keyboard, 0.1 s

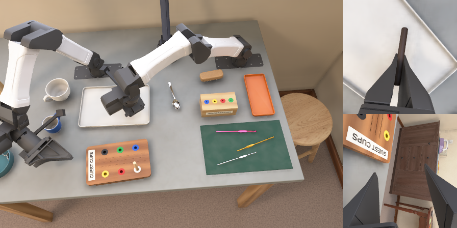R -356 855 309, 74 39 -55, 30 -92 -24, 75. L -212 903 565, -22 93 29, 80 0 60, 9. Camera 950, -2 88 47, 100 3 0

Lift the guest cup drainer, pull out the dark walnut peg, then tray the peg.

L> f5 x9
